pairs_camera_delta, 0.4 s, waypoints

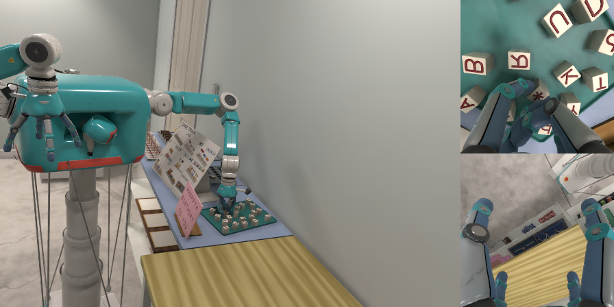R -432 -20 804, -15 93 34, 80 -8 59, 126, tips 0 -73 123, 72 0 123, 0 72 123, -72 0 123. L -20 247 1478, -9 96 26, 55 26 -80, 0, tips 0 -24 80, 13 0 124, 0 5 96, -13 0 124. Base. Camera 759, 15 -93 -34

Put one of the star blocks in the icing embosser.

R: position x=+0 y=+0 z=+0 | L: position x=+5 y=-28 z=-10 thumb thumb_x=+0 thumb_y=+0 thumb_z=+5 index index_x=-15 index_y=+0 index_z=-7 middle middle_x=+0 middle_y=+7 middle_z=-10 ring ring_x=+14 ring_y=+0 ring_z=-7 | base forward=+0 left=+0 turn_left=+0.0
